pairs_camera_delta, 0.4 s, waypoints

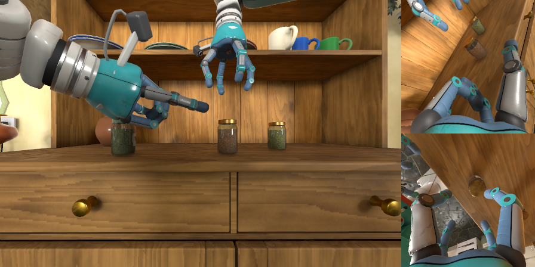R 66 -116 329, 1 100 0, 98 0 22, 78, tips 0 -46 123, 46 0 123, 0 46 123, -46 0 123. L -56 -38 267, 65 25 72, 74 -1 -67, 98, tips 0 81 119, -18 0 78, 0 -30 123, 10 0 101. Head -3 0. Camera 910, 0 -100 0

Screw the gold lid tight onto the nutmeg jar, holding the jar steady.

done
